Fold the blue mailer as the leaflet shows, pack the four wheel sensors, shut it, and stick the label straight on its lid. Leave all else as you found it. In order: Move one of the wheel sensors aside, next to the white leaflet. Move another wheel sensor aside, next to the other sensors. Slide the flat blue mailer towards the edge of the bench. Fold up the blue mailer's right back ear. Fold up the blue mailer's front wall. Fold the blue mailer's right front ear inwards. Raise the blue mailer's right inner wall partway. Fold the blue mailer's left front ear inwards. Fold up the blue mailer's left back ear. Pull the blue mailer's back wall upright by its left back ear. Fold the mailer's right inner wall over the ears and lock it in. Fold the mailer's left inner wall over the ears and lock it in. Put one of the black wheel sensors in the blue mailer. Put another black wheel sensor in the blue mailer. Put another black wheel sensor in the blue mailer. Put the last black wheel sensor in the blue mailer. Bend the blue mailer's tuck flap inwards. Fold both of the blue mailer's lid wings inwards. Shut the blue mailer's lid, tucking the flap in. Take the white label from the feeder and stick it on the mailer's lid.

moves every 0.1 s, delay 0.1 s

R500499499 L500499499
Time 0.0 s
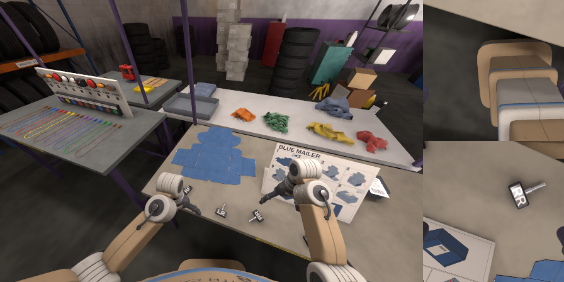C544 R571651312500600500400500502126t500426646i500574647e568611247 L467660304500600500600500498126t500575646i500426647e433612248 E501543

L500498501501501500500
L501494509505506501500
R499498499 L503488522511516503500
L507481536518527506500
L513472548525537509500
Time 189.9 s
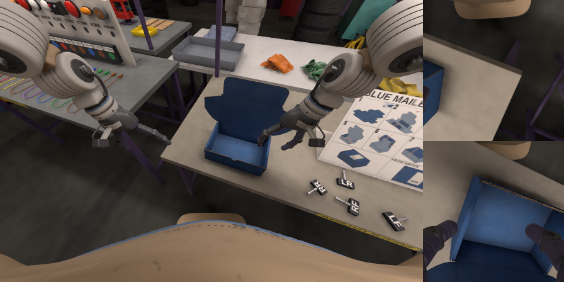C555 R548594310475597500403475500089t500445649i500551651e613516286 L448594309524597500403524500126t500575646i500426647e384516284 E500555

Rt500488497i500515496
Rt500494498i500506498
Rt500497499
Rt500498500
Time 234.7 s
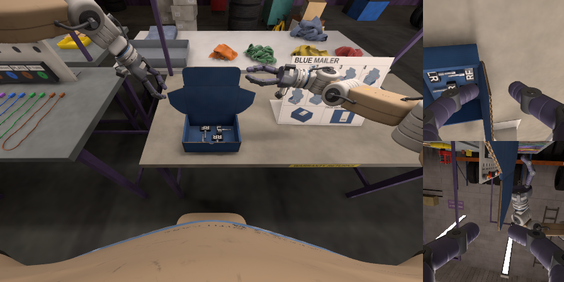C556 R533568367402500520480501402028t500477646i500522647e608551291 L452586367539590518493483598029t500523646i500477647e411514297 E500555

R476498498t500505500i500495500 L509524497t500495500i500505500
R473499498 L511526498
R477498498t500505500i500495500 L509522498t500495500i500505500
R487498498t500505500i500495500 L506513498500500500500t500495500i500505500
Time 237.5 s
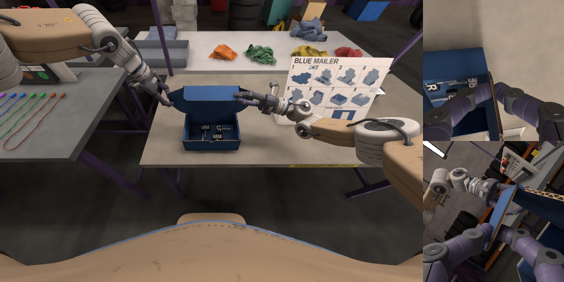C556 R522584356403485517497582558000t500493645i500507646e597566292 L457598367539591518493484598000t500506645i500493646e413521300 E500555

R500502499506502500500
R500493498486499500500
R500489496471498501500
R501487495464497501500
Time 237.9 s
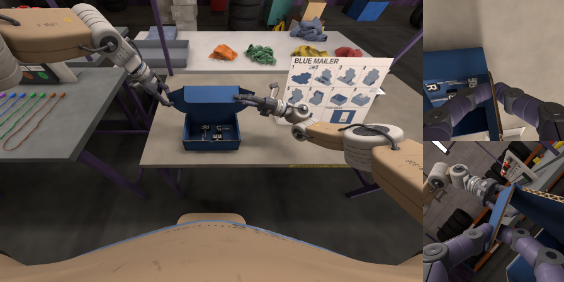C556 R522584356403485518498582557000t500493645i500507646e593570291 L457598367539591518493484598000t500506645i500493646e413521299 E500555

R501487495463496500500t500518490i500474485
R500487497463496501500t500506497i500490496
R500487499462497502500t500499500i500501500
R500487500463497502500t500497500i500503500
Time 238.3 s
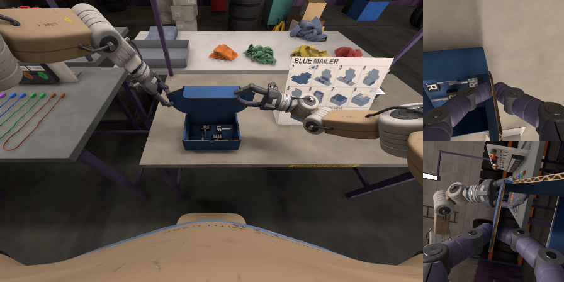C556 R523580355402493518494600506000t500493645i500507646e603556293 L457598367539591518493484598000t500506645i500493646e413521300 E500555

R500487500465497502500t500495500i500505500
R500490500475498502500t500485500i500515500
R500492500485499502500t500483500i500513500
R499494500490499502500t500490500
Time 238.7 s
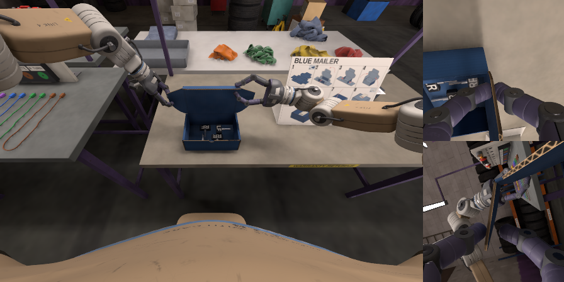C556 R523576356401498517492592463019t500481646i500517646e607551292 L457598367539591518493484598000t500506645i500493646e413521299 E500555

R501495500492499501500t500498500
R509496499494499501500
R519496499497500500500
R524497499498500500500t500501500
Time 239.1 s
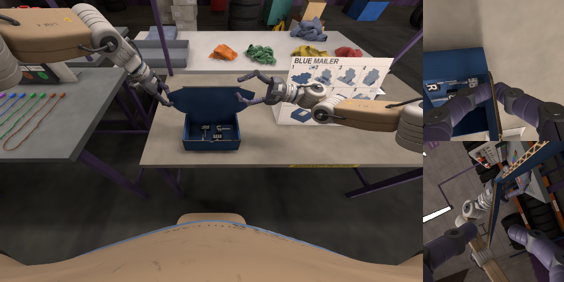C556 R525575356401498516491587452030t500476646i500523646e608551292 L457598367539590518493484598000t500506645i500493646e413521299 E500555

R526498500496501498500
R528503507486507488500
R530507516475514478500
R528507518469519471500
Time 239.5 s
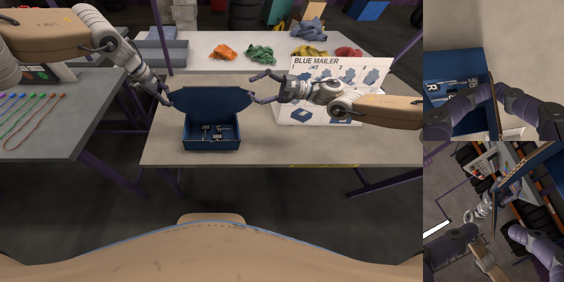C556 R537576359403512522496580441030t500477646i500523646e613546289 L457598367539591518493484598000t500506645i500493646e413521299 E500555

R522506516468519469500e495444500
R514506512469519468500e480456508
R506508507469519468500e459461519
R500510504471519466500e435463528
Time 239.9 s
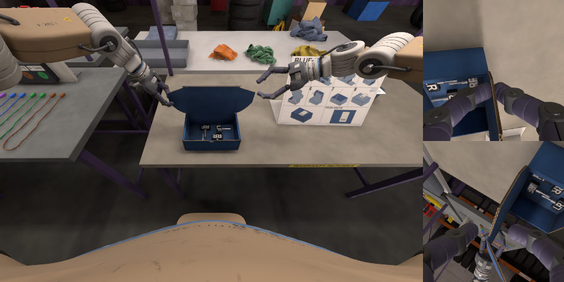C556 R546581366427562529503545411030t500477646i500523646e613524288 L457598367539591518493484598000t500506645i500493646e413521300 E500555

R495512502474518466500e418475530
R493506500484512478500
R494501498494505491500
hold
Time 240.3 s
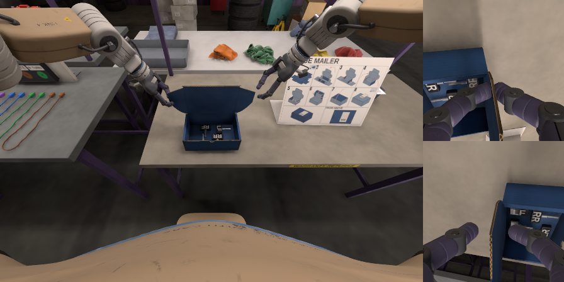C556 R547586367460590518494517402030t500477646i500523646e590512296 L457598366539590518493484598000t500506645i500493646e414521299 E500555

hold
hold
hold
R499500498
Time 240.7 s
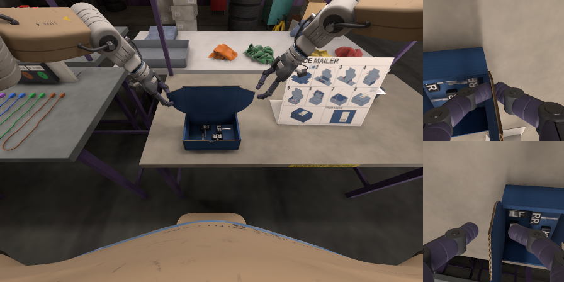C556 R546586367461590518494517402030t500477646i500523646e587512297 L457598367539591518493484598000t500506645i500493646e413521299 E500555

L500498498
R500500497
hold
R500499498
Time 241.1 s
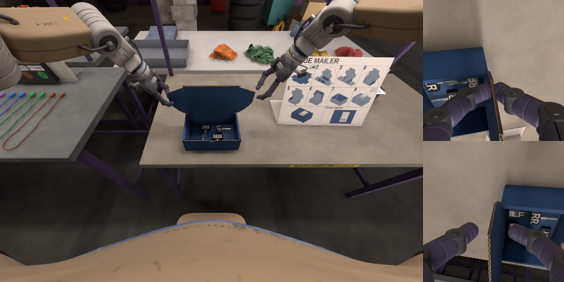C556 R546586367461590517494517402030t500477646i500523646e588512297 L457598367539591518493484598000t500506645i500493646e413521299 E500555

L500498498
R496505500501500500500 Lt500481489i500528483
R491517502504499500500 Lt500484492i500524487
R488525503505498500500t500504500i500496500 Lt500486493i500521489
R489525501 Lt500488494i500519491
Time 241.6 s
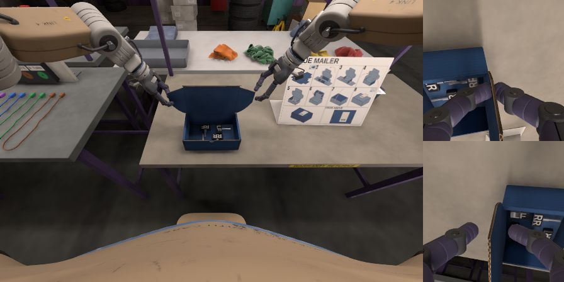C556 R544590368461590519495519402030t500477646i500523646e587514298 L457598367539591518493484598000t500506645i500493646e413521299 E500555

R491518500t500504500i500496500 Lt500489494i500517491
Rt500504500i500496500 Lt500489495i500516492
Rt500504500i500496500 Lt500490495i500516493
Rt500504500i500496500 L500498498i500515493
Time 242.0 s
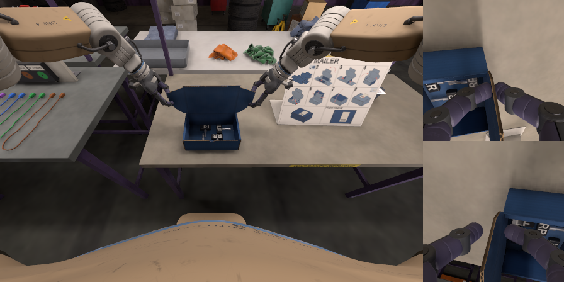C556 R541598369461590521496521402020t500482646i500518646e586519300 L457598366539591518493484598000t500507645i500493646e413521299 E500555

Rt500504500i500496500
R500499498t500504500i500496500 Lt500491495i500514493
Rt500504500i500496500 Li500514494
Rt500504500i500496500
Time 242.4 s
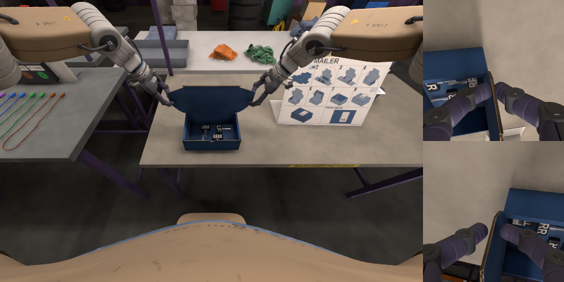C556 R541598369461590521496521402010t500487646i500514646e586519300 L457598367539590518493484598000t500507645i500493646e413521299 E500555

R500499493499506500500t500504500i500496500 L500499494500494500500
R498499486496515499500t500504500i500496500 L501500487499485499500t500491496
R496499480495522500500t500504500i500496500 L504500481499478497500i500513494
R494500479494524501500t500499500i500498500 L505500480499476496500
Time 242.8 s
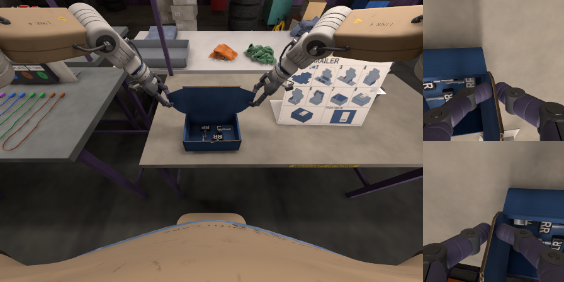C556 R541598366463590523486519403001t500491646i500509646e588518299 L457598364537590521483484597000t500508645i500493646e409521298 E500555

R492502479493525502500t500503498i500495498 L507501480498476495500e484504495
R491502481493525503500t500508496i500491495 L509502481496477494500e491503497
R490502483493524504500t500512495i500488494 L511502483495477492500
R488501486491523505500 L514501485494477491500
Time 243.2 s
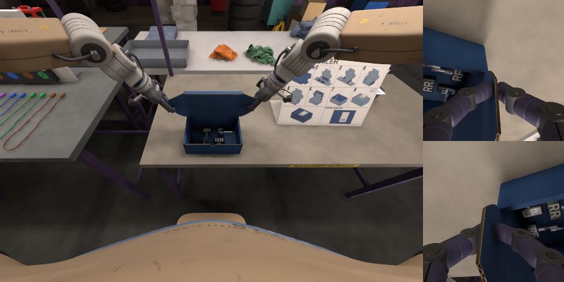C556 R538599359470592527452510413000t500490646i500507646e592518298 L459599358534589531450489586000t500508645i500493646e400522295 E500555

R485500488490523507500t500511495i500491496 L517500489494478491500
R484500491490522507500 L517501491493478490500
R484501492491522508500 L517501492493478489500
R483501493492522509500 L516501493495479489500
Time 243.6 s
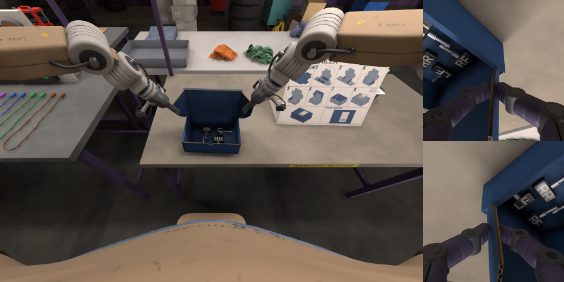C555 R533600355471593524425494434000t500492646i500506645e591520299 L465599353534587535424504564000t500507645i500493646e399525296 E500555

R482501493494523510500 L517502493498479489500
R482501495496523511500 L518502494500479489500
R486505494501517510500 L514505494504483491500
R493509491510508506500e514510497 L508509491511492495500
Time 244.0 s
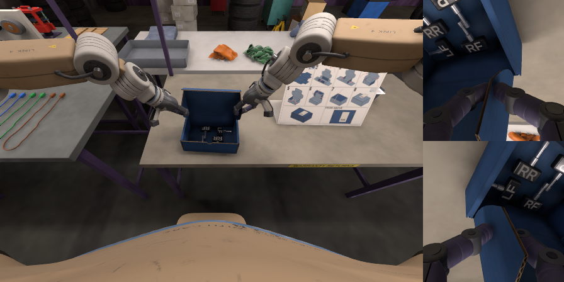C556 R527600352468591527409478463000t500492645i500508646e591524300 L472600351536583543409520537000t500507645i500492647e400529296 E500555

R497512488516501502500i500487494e517512495 L503512489517498498500e490518496
R499514488518499501500e516518497 L501513489519501500500
R499516490518499501500e514521497 L501514490518501500500
R499518491518499501500 L501514491518501500500
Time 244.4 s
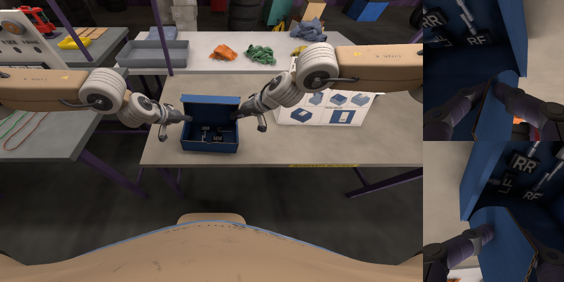C555 R525604349465582546408480466000t500493645i500509646e598529298 L474605348535570562408516535000t500507645i500492647e397536296 E500555

R499518492518499500500 L502514492518501500500
R499517493516500500500t500507498 L502512494516500500500
R500515494514500500500t500505498i500489495 L500510495515500500500e498535491
R501511496509500500500t500502499i500496498 L498505497510500500500e500525493
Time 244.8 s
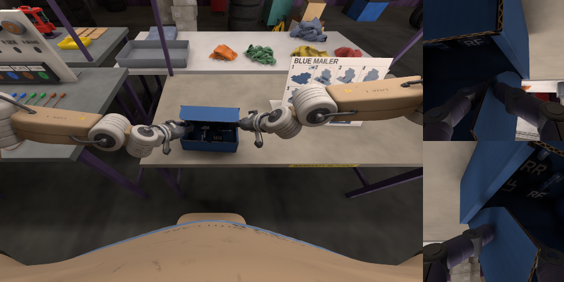C555 R525610347464567565408488462000t500494644i500509646e602539297 L474611345535554576408507538000t500507645i500492647e393550292 E500555

Rt500499500i500501500 L497501498505500500500
Rt500497500i500503500 Li500515493
Rt500496500i500505500
Rt500490501i500509500 L502499499
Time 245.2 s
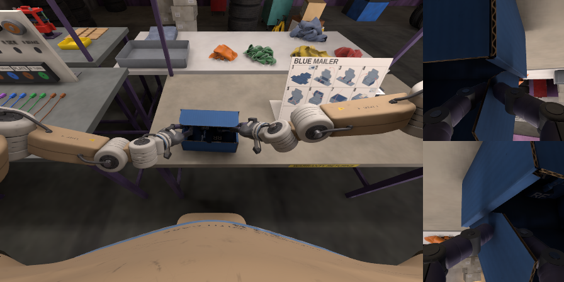C555 R525612346465562570408491462002t500491645i500511646e604544296 L473613345534547581407503537000t500507645i500492647e393557290 E500555

Rt500489501i500507500
Rt500489501
hold
hold
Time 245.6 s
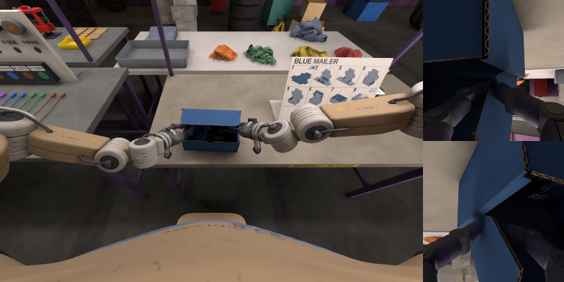C555 R525613346464562570408491461022t500479646i500518646e604544296 L474613345535547581407503538000t500507645i500492647e393557290 E500555

Rt500502500
Rt500504500
R501498498
R505493488500499499500t500503500
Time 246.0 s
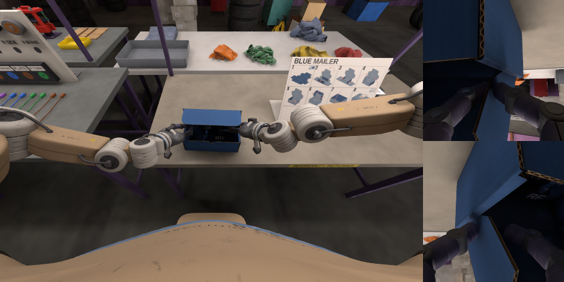C555 R525613346464562570408491461024t500478646i500519646e604544296 L474613345535547581407503538000t500507645i500492647e393557290 E500555

R508487477501498498500t500503500
R511485471501498497500
R513484471500497497500t500495500i500505500
R525479475498486495500t500485500i500515500
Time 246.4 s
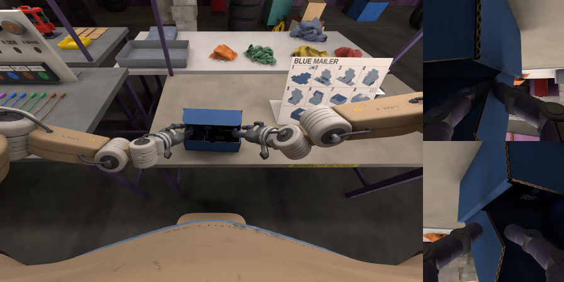C555 R529608336464563569409494458021t500481646i500519646e607541294 L474613345535547581407503538000t500507645i500492647e393557290 E500555

R535471480497473493500 Lt500493497i500515492
R527457488497466492500t500491500
R510446497497464492500e518459474
R489444505496465492500e492457499
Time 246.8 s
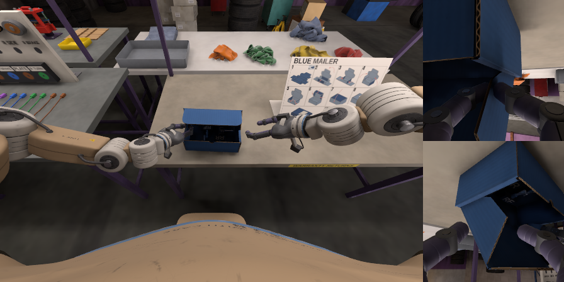C555 R538594330448569550431501427050t500466646i500533646e624531279 L473612345535547581407503538000t500507645i500492647e392557291 E500555

R471450511496468492500
R456461516497471493500
R447474517497474494500
R443490516498478495500
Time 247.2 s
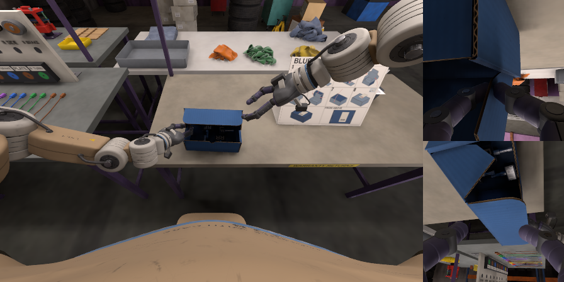C555 R526576334439577521470502405051t500466646i500534646e616515284 L474612345535547581407503538000t500507645i500492647e393557291 E500555

R442500515499481495500
R443510514499483496500
R446514513499486497500
R466511508500492499500
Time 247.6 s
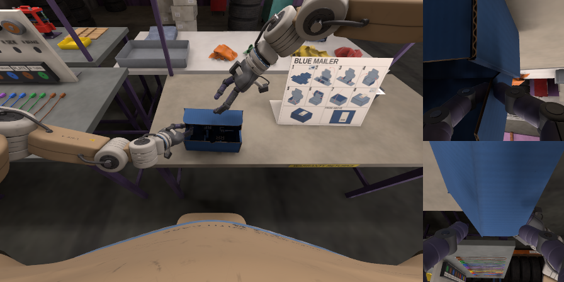C556 R501578340442581501498500400051t500466646i500534646e587512298 L474613345535547581407503538000t500507645i500492647e393556290 E500555

R487504503
R501500500501500500500
R503499499
hold
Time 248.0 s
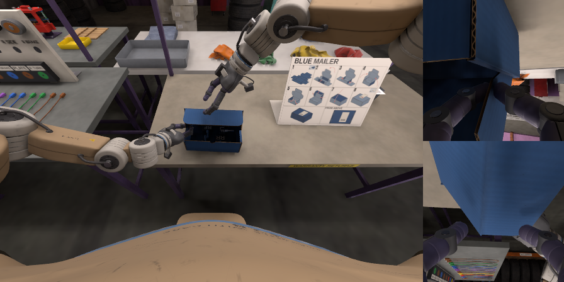C556 R495580341443582498503500400051t500466646i500534646e575514300 L474612345535547581407503538000t500507645i500493647e393556290 E500555

hold
hold
R502498499
R503498500
hold
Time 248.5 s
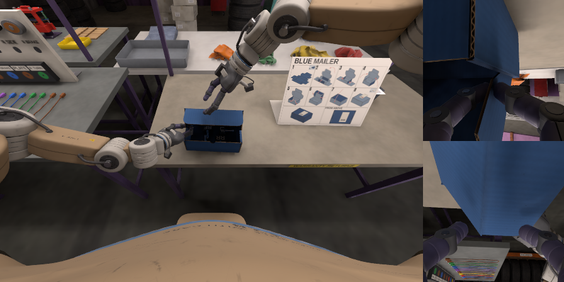C556 R495580341443582498503500400051t500466646i500534646e575514300 L474612345535547581407503538000t500507645i500493647e393556290 E500555

R502499499
hold
hold
R504507496500504500500
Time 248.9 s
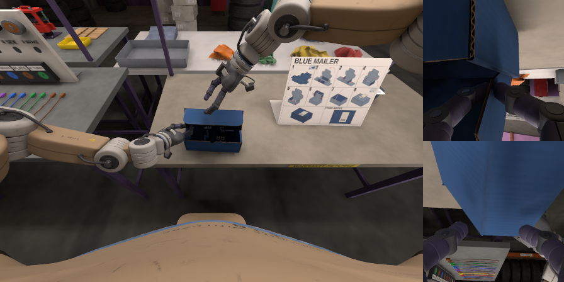C556 R496580342443582498503500400051t500466646i500534646e575514300 L474612345535547581407503538000t500507645i500493647e393556290 E500555

R506516493500508500500e513507501
R505520495
R503520498
R501521502
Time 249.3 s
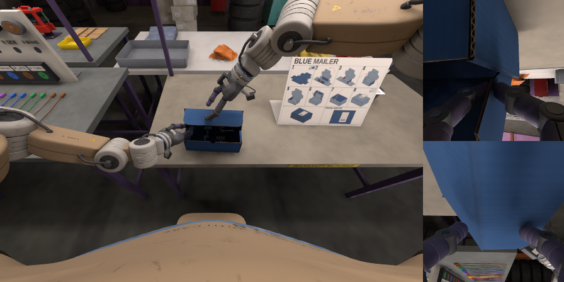C555 R497587341443582502496500400051t500466646i500534646e579516301 L474613345535547581407503538000t500507645i500493647e393557290 E500555

R501520506
R501518510
R502514512t500505500 Lt500495498i500512494
R502508507t500504499i500494500 Lt500498499i500504498
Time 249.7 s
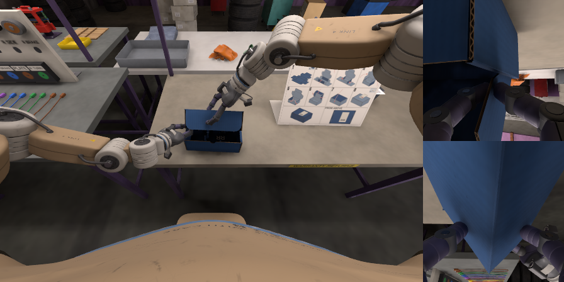C556 R497595344443582502496499400053t500466646i500535646e577522302 L474613345535547581407503538000t500507645i500493647e393557290 E500555

R501503499t500506499i500489499 Lt500501500i500499500
R501501495t500503499 Lt500503500i500497500
R501501494500501500500t500504499 Lt500505500i500495500
Ri500493499 Lt500510500i500490499
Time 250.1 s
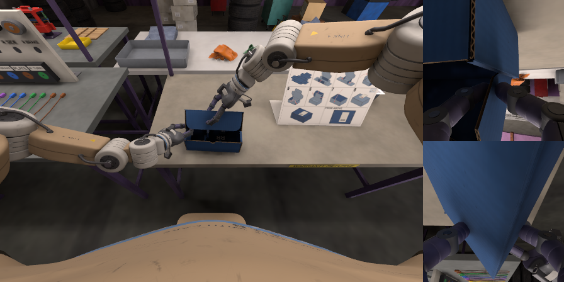C556 R497597345443582502496500400048t500468646i500533646e576523303 L474613345535547581408504538003t500510645i500490647e393557290 E500555

L500499496t500508501i500492500
Rt500506499 L499499480i500495500
L495498464e495522489
L480496462e481531474
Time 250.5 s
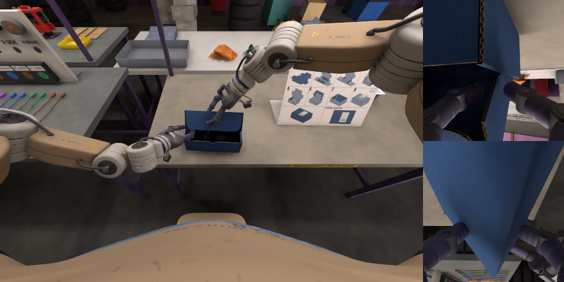C556 R497597344443582503495500400049t500467646i500533646e577523302 L473613340535547581408504538019t500519646i500482646e393557290 E500555

L462495468e464524461
L450491480e453497458
L450490490e453476461
R501499498 L468493496e470479474
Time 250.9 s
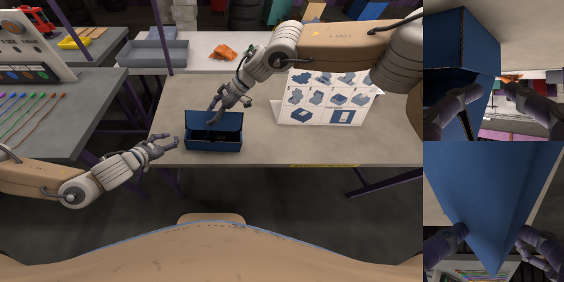C555 R498596344443582503495500400049t500467646i500533646e577523303 L457610329535547581408503538020t500519646i500482647e380564276 E500555

L490498497
hold
hold
hold
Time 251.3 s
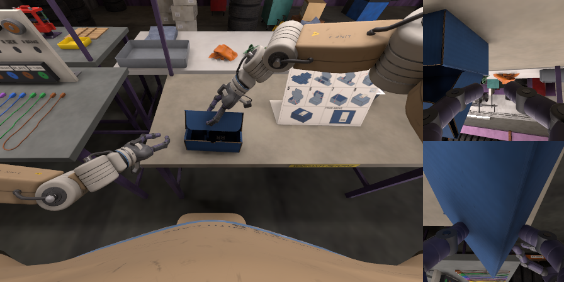C555 R498596344443582503495500400049t500467646i500533646e577523303 L452609328535547581408504538020t500519646i500482647e373559269 E500555

hold
hold
L502498498
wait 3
R501506493507500500500
R501512488514500499500
R501515485518501499500
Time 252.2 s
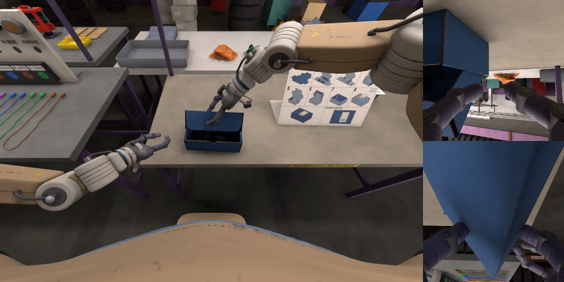C556 R498597343443582505495503400049t500467646i500533646e579523302 L452609328535547581408504538020t500519646i500482647e373559269 E500555

R501516487518501499500
R501517488518500499500e507508500 L501499499
R501518489517500499500e503511501
R501519490518500499500e501516502
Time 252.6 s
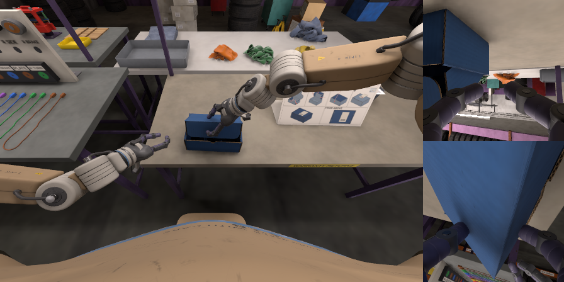C555 R497604339444578527495529404049t500467646i500533646e584526302 L452609328535547581408504538020t500519646i500482647e373559270 E500555

R501517491515500500500t500504499i500495499e501517502
R502509493503500500500t500501500i500498500
R502502495491500501500t500499500i500501500
R503499496484500501500t500499500i500502500
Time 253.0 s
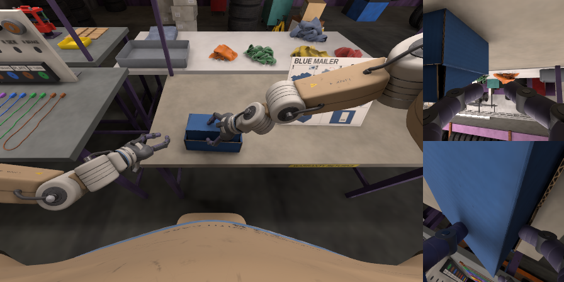C555 R497611336444573540496545411051t500466646i500534646e585531303 L452609328535547581408504538020t500519646i500482647e373559270 E500555

R503499494482500501500
R502501493482500501500
R501503491481500501500t500499500i500503500
R501504490481500501500
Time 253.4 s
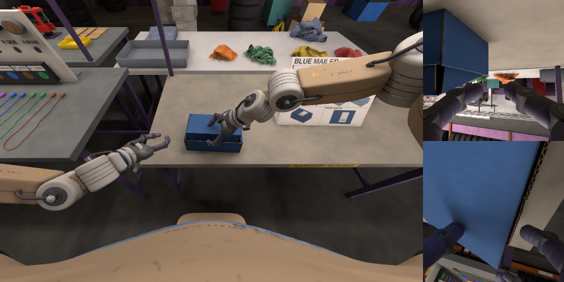C555 R498611334443579522495523403056t500462646i500535646e585530302 L452609328535547581408503538020t500519646i500482647e373559269 E500555

R501504491483500501500
R500506492486500501500t500503499
R500507494490500500500
Rt500504499
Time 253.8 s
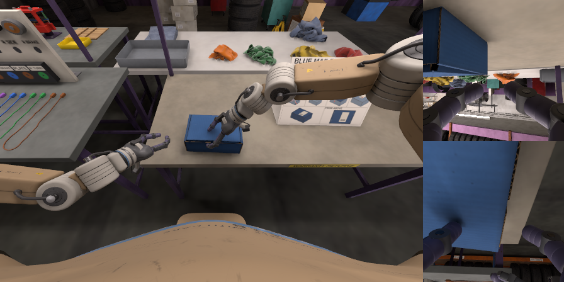C555 R498613331442582502495499400060t500460646i500537646e583532303 L452609328535547581408503538020t500519646i500482647e373559269 E500555

R501501498498500500500t500503500
hold
hold
hold
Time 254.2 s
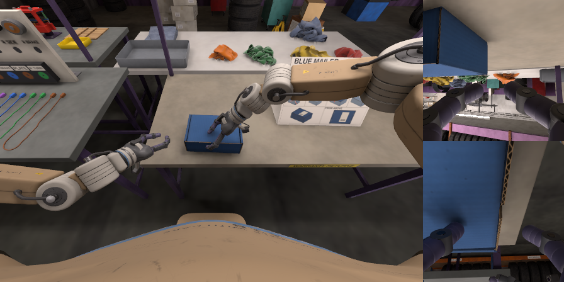C555 R498614330442582499495495400058t500462645i500537646e582534303 L452609328535547581408503538020t500519646i500482647e373559269 E500555

R504491498
R509482497
R519475497t500499500
R529475495e526482492
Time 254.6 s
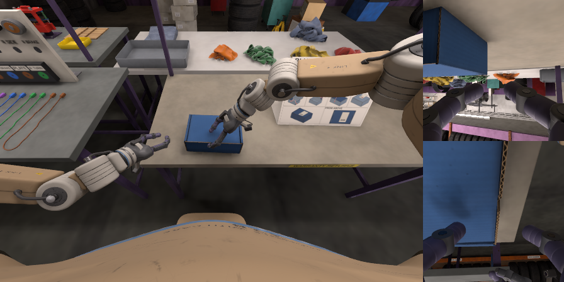C555 R500610330443582499495495400057t500464646i500537646e584531303 L452609328535547581408504538020t500519646i500482647e373559269 E500555

R537475494t500498500i500501500e532480488
R542474493
R545475492
R542475492
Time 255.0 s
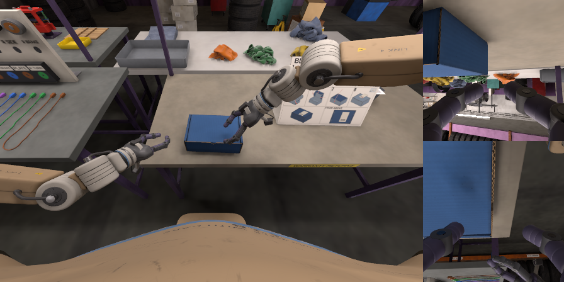C555 R516599328442582499494495400059t500462645i500538646e597523298 L452609328535547581408504538020t500519646i500482647e372559269 E500555

R526485494
hold
hold
R500499499
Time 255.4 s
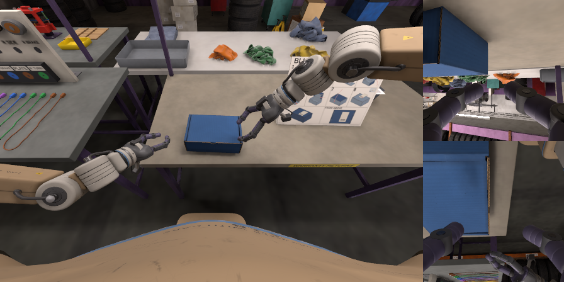C555 R525595326442582499495495400059t500462645i500538646e607520292 L452609328535547581408503538020t500519646i500482647e372559270 E500555

hold
B499496500
B498489502
B498482504
